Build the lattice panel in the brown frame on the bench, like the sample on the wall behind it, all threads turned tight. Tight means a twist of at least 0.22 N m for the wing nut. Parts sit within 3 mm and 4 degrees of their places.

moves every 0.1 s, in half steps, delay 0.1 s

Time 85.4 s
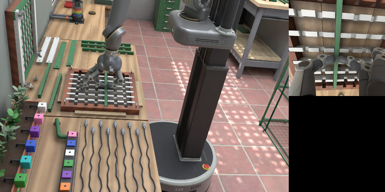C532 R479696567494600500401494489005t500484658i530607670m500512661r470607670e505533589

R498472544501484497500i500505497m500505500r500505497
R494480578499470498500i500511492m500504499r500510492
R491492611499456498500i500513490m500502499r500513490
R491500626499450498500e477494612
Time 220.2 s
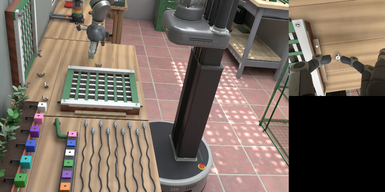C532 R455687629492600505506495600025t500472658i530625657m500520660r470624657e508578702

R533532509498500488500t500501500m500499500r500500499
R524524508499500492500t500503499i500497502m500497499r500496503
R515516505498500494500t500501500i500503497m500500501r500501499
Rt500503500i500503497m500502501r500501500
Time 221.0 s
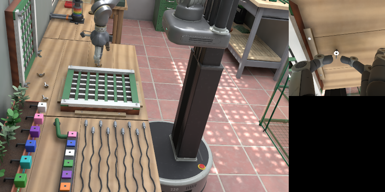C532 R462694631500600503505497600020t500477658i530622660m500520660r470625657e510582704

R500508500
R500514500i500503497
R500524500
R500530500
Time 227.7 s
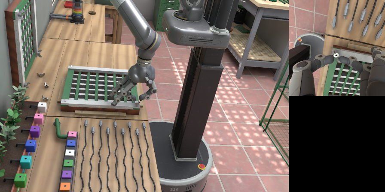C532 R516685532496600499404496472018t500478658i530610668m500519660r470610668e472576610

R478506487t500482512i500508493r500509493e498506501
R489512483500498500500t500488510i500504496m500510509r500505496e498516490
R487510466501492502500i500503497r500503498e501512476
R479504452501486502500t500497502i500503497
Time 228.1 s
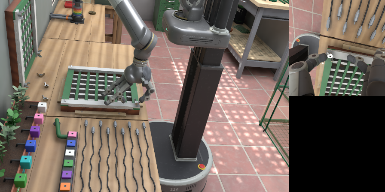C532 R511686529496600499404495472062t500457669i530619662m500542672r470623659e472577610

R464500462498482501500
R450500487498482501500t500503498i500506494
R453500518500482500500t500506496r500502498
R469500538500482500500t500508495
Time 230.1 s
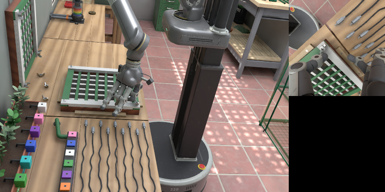C532 R506687528497600496444495417059t500461669i530619662m500543673r470623659e473571610

R551502470500482500500t500495501e510502449
R536500450500482500500t500495501e512508442
R507498441500482500500e510510453
R480500448500482500500
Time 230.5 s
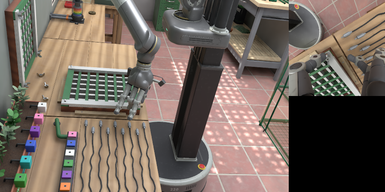C532 R517687523497600495457495410065t500455670i530619662m500543673r470623659e474572601

R461500472500484500500t500502500
R454498496498484501500t500503499
R460498524498482501500t500504499
R477500545500482500500t500503499
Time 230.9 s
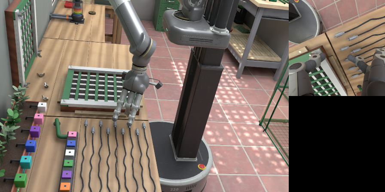C532 R511687516498600495469495405065t500455670i530619662m500543673r470623659e475572599

R508502553500482500500t500501500e492490542
R534502545500482500500t500499501e495496526
R554502522500482500500t500497501
R561502498500482500500
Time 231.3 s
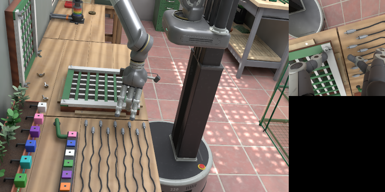C532 R511687526499600495483495402060t500460669i530619662m500543673r470623659e474569607

R551502472502482499500t500496501
R533500451500482500500
R505498447500482500500
R480498454500482500500t500502500
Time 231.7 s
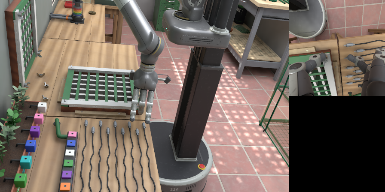C532 R521688521499600495497495400066t500454670i530619662m500543673r470623659e476569597

R459500477499482498500t500504499e496510506
R450500504499482498500
R460500530498482501500t500503499
R483500550498482501500
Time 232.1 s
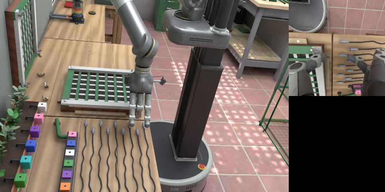C532 R515687516501600495511495401063t500457670i530619662m500543673r470623659e476570597

R513502555500482500500t500499501
R536502548500482500500t500497501
R554502522500482500500e502500493
R561500496502484499500t500496501
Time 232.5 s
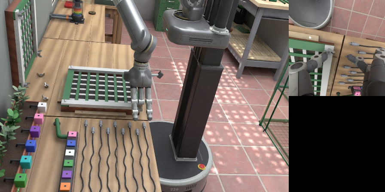C532 R516688526501600494525494403061t500459669i530619662m500543673r470623659e475566604

R549500470500484500500
R529500452500482500500
R500500455500482500500t500502500
R476500466500484500500
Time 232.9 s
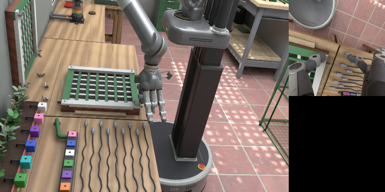C532 R526688522502600495538495408067t500453671i530619662m500543673r470623659e477567595

R476498482500490500500t500504499
Rt500504499
R492500495498498501500
hold
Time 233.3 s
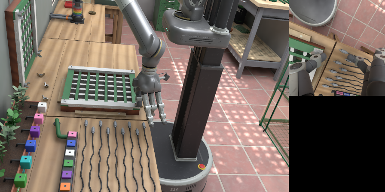C532 R524688517502600496545495411063t500457670i530619662m500543673r470623659e478567593

R496500501
R500494500t500499500
R499488509t500500499m500496494r500502498e497496514
R476486559497500499500t500506492m500488487e484484569
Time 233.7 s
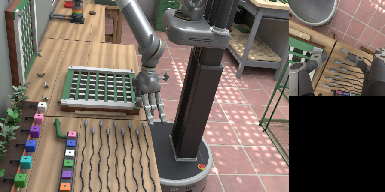C532 R523687517502600495546495411062t500458669i530619662m500543673r470623659e478567593

R453488600t500510489m500488489e476474614
R457496579497500499500m500490493e486482585
R487506528m500491498
R501512497t500502498m500489499
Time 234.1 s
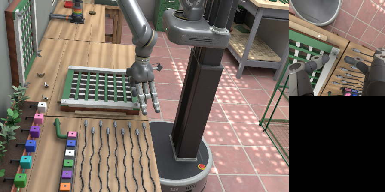C532 R516685532503600493545492411040t500467660i530619662m500531661r470622659e475563610

R503514497t500502500m500494500
R499512503t500504501m500495500
R499512503t500506501
R500516500
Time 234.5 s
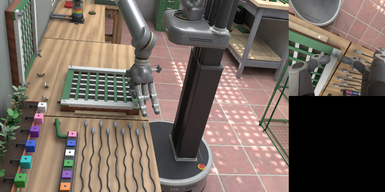C532 R516688532503600494546493411028t500470658i530619662m500522660r470622659e475565609

R500516500t500508500m500495500
R500514500t500510500m500495500
R500510500500502500500t500504500m500495500
R500506500500508500500t500499500m500499500
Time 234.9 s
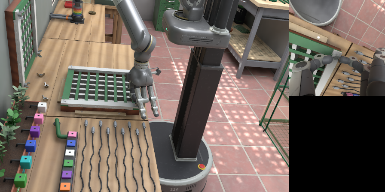C532 R516691532503600494546493411016t500478658i530619662m500517660r470622659e474567608

R502504499500518500500t500502497i500504496m500493496r500501499
R502502499500540500500t500506495i500501499m500487492r500497502e494520507
R500502500500564500500t500511494i500497503m500482490r500493505
R499500503500580500500i500495504m500484491r500492506
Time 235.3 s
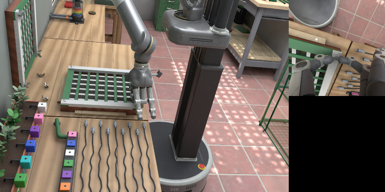C532 R516692532502600493530493405014t500478658i530618663m500515659r470620661e474569608

R499500503500588500500t500511494i500494504m500483491r500495504e493526509
R499500503500588500500t500511494i500494504m500482491r500498501
R501500502500586500500i500495504
R501500502500578500500i500493504r500499500e495532504
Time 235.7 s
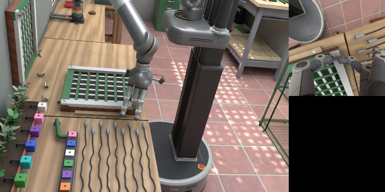C532 R516692532498600494467493406012t500479657i530611668m500515659r470609669e472574609

R501502502498570501500t500511494m500483491r500495503
R501502502498556501500t500510495m500484492r500493504
R501502502500542500500t500509495i500495503m500485492r500493504
R500502500500524500500i500495503m500486493r500495503
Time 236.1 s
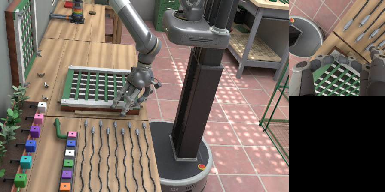C532 R516692532494600495425492434012t500479658i530604672m500514660r470605672e471580610

Rt500508495m500487493r500496502
Rt500508496i500498501
Rm500488494
R500502500499500498500t500506497m500491495r500499500
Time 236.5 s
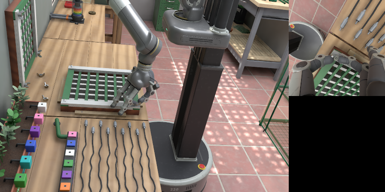C532 R516692532494600496419492442012t500479658i530599675m500514660r470599675e471581610

R500502500499492498500t500502499m500497499r500501500
R500500500500482500500t500499500m500501500
R500496500500478500500t500498500m500502500e501494502
R501490502500482500500t500496500m500504500
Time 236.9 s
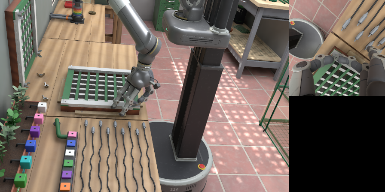C532 R516692532495600495425493434012t500479658i530599675m500515660r470600675e471580610

R501476502500488500500i500504498m500505500r500503498
R500464500500492500500t500499500i500514491r500512493
R489458500i500519487r500513492
R472452500i500518487r500513491
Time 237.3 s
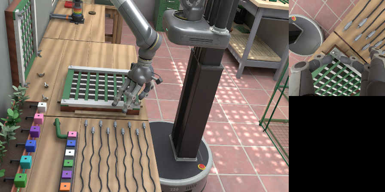C532 R516686532495600495431493428020t500476658i530607671m500519660r470607671e472576611

R437436503501500502500i500513490e504456548
R402420506i500508494r500506495e507450564
R379422508501500502500r500513489e510452565
R367436506499498503500i500502498e511462556
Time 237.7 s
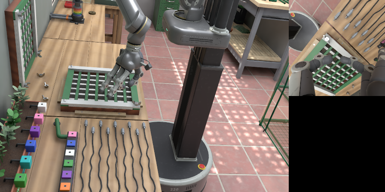C532 R499670533494600495431492428020t500477658i530624658m500520660r470613667e473566621

R365464505e507482540
R365488507500498504500r500505496e502498523
R365500507499496509500i500504496r500505496e499506515
R365500507500494511500i500505496r500503497e498508511
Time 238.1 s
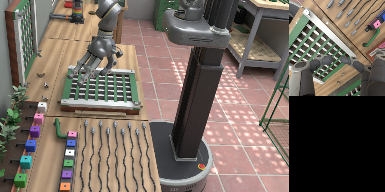C532 R469663534492599494433490426020t500477658i530621661m500520660r470623659e474561631

R368500508499492513500e498508505
R368502508498492516500e497510503
R367502506496490517500i500501499r500503497e496516500
R369504506496490517500e494520496
